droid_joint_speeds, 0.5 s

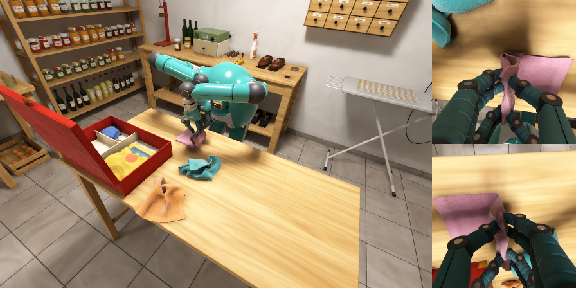R joints 145 40 -88 102 111 -74 1, 431 77 98, 8 13 -99, 0 99 13, 0, tips 0 -12 145, 12 5 148, -12 6 147. L joints 138 50 -89 89 -66 96 -23, 509 80 97, -9 12 -99, -1 -99 -12, 2, tips 0 14 145, 12 -5 148, -12 -5 147. Torso joints 330. Base. Camera 1201 568 714, -69 -37 -63, -50 86 5

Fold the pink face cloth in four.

[-0.10, 0.30, 0.05, 0.28, -0.08, 0.14, -0.01, 1.00, 0.000, 0.000, 0.000, 0.000, 0.000, 0.000, 0.000, 0.000, 0.000, 0.04, -0.29, -0.04, -0.21, -0.02, 0.12, 0.05, 1.00, 0.000, 0.000, 0.000, 0.000, 0.000, 0.000, 0.000, 0.000, 0.000, 0.000, 0.000, 0.000, 0.000]
